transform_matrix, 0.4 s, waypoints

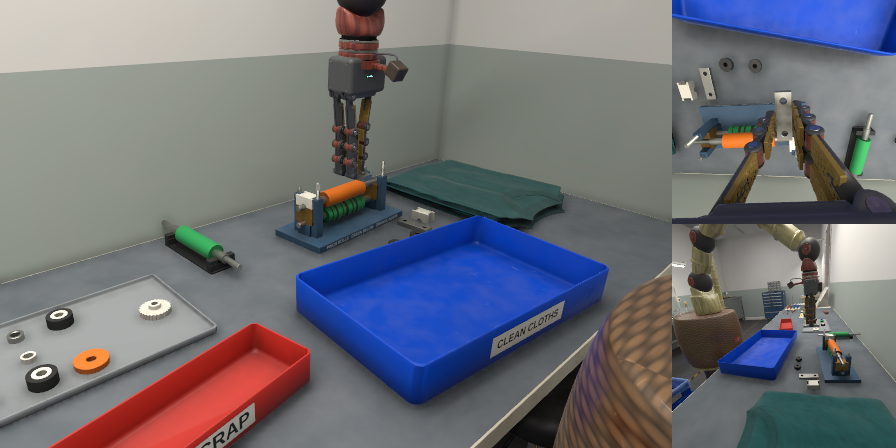R 701 -103 169, 1 1 -100, -18 98 0, 21. Base. Camera 28 470 434, 72 -58 -39, -62 -79 2
matrix: -0.984 -0.176 0.015 0.701 -0.176 0.984 0.005 -0.103 -0.015 0.003 -1.000 0.169; gripper: 0.021
base: 0.000 0.000 0.000

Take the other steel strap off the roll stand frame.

matrix: -0.984 -0.177 0.004 0.681 -0.177 0.984 0.000 -0.112 -0.004 -0.001 -1.000 0.086; gripper: 0.012
